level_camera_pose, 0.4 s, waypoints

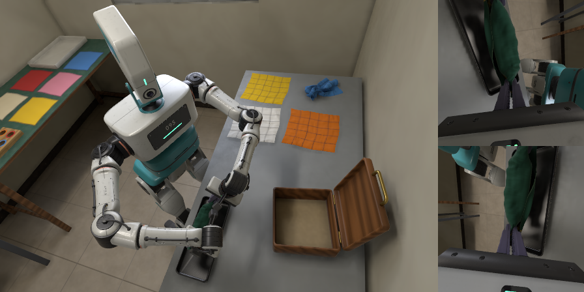R -247 957 311, -46 86 21, 79 50 -36, 6. L -168 957 486, -45 87 21, -79 -50 35, 7. Base. Camera 1052, -11 77 62, 99 15 0
R438739328454586521579550464006 L458739371455587521421450535007 B500500500

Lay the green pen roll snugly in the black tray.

R435744324437574522570567474005 L451744369437574523430433525005
